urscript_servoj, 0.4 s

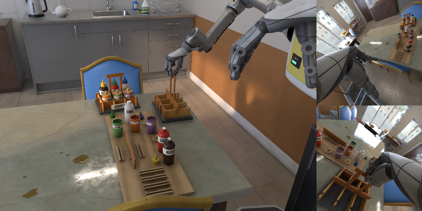R joints 10 101 -56 110 2 -5 89, 495 -528 223, 9 3 -100, 98 19 9, 0, tips 17 43 134, 26 58 136, 7 59 135, -11 47 60. L joints 21 86 26 130 103 -93 25, 454 399 590, 0 0 -100, -91 42 0, 104, tips 9 10 133, 25 -112 135, 7 -113 135, -11 -113 131. Torso joints 836. Base. Camera 694 829 763, -8 -88 -47, -100 8 1
servoj([0.1753, 1.7665, -0.9783, 1.9210, 0.0418, -0.0788, 1.5506]) # right
rq_move(255) # right
set_thumb([0.017, 0.043, 0.134]) # right
set_index([0.026, 0.058, 0.136]) # right
set_middle([0.007, 0.059, 0.135]) # right
set_ring([-0.011, 0.047, 0.060]) # right
servoj([0.3686, 1.5053, 0.4559, 2.2634, 1.8036, -1.6180, 0.4426]) # left
rq_move(0) # left
set_thumb([0.009, 0.010, 0.133]) # left
set_index([0.025, -0.112, 0.135]) # left
set_middle([0.007, -0.113, 0.135]) # left
set_ring([-0.011, -0.113, 0.131]) # left
set_torso([0.836])
set_base([0.000, 0.000, 0.0000])

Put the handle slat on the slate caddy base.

servoj([0.1793, 1.7588, -0.9832, 1.9158, 0.0424, -0.0802, 1.5458]) # right
set_thumb([0.023, 0.092, 0.101]) # right
set_index([0.019, 0.030, 0.120]) # right
set_middle([0.004, 0.035, 0.119]) # right
